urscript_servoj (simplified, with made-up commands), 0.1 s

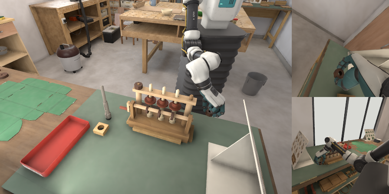R joints 25 -1 84 29 -87 -52, 531 -134 98, 0 0 -100, 55 83 0, 27, tips 15 25 124, 23 66 125, 6 67 125, -10 43 56, -22 42 51. Torso joints 447. Base. Camera 1037 -431 607, -76 0 -65, -1 100 1
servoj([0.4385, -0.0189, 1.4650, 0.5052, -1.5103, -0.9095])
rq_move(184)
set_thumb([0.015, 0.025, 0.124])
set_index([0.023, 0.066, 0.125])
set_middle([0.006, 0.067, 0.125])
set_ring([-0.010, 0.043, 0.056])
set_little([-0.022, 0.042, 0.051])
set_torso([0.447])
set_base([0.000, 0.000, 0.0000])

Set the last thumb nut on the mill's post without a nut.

servoj([0.5183, 0.0557, 1.5107, 0.6014, -1.6464, -0.8915])
rq_move(223)
set_thumb([0.015, 0.038, 0.121])
set_index([0.022, 0.060, 0.123])
set_middle([0.006, 0.060, 0.123])
set_ring([-0.010, 0.042, 0.056])
set_little([-0.021, 0.042, 0.051])
set_base([0.000, 0.000, 0.0003])
